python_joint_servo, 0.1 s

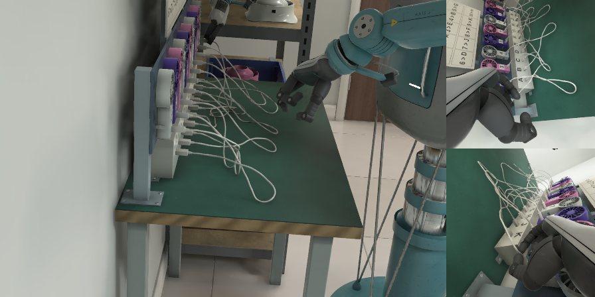R joints 57 71 -52 33 -53 81 50, 438 -640 131, 35 -11 -93, 30 95 0, 0, tips 19 37 105, 19 54 107, 6 43 71. L joints 113 60 -121 122 61 -29 -8, 497 192 201, 48 12 -87, -22 97 1, 18, tips 17 -24 106, 17 -70 108, 7 -44 75. Torso joints 292. Base. Camera 940 1234 605, -27 -88 -39, -96 27 6
right.servo_j([0.990, 1.239, -0.907, 0.569, -0.924, 1.413, 0.877])
right.gripper.move(0.000)
right.move_thumb(0.019, 0.037, 0.105)
right.move_index(0.019, 0.054, 0.107)
right.move_middle(0.006, 0.043, 0.071)
left.servo_j([1.972, 1.041, -2.112, 2.131, 1.058, -0.506, -0.142])
left.gripper.move(0.018)
left.move_thumb(0.017, -0.024, 0.106)
left.move_index(0.017, -0.070, 0.108)
left.move_middle(0.007, -0.044, 0.075)
torso.move(0.292)
base.move(0.000, 0.000, 0.000)

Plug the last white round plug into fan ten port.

right.servo_j([0.992, 1.239, -0.905, 0.573, -0.921, 1.404, 0.880])
right.gripper.move(0.012)
right.move_thumb(0.017, 0.026, 0.107)
right.move_index(0.017, 0.068, 0.108)
right.move_middle(0.006, 0.043, 0.073)
left.servo_j([1.972, 1.039, -2.113, 2.127, 1.062, -0.504, -0.146])
